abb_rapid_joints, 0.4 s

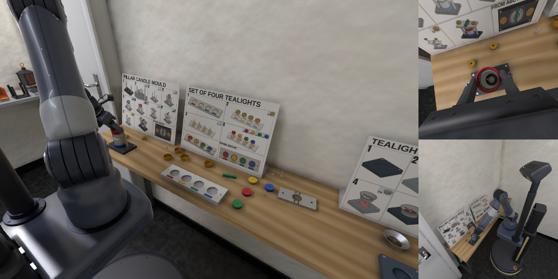R joints -62 39 100 -49 38 -80, 362 355 102, 51 -2 -86, 0 -100 3, 53. Torso joints 506. Base. Camera -91 -452 535, 73 46 -51, 54 -84 1
MoveAbsJ [-62.5,38.5,99.7,-48.8,38.3,-79.6], vmax, fine, tool0;
g_MoveTo 53.0;
Set_torso [506.1];
Set_base [0.0,0.0,0.0];

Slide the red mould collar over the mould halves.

MoveAbsJ [-62.4,39.8,99.8,-50.2,37.3,-78.0], vmax, fine, tool0;
g_MoveTo 43.0;
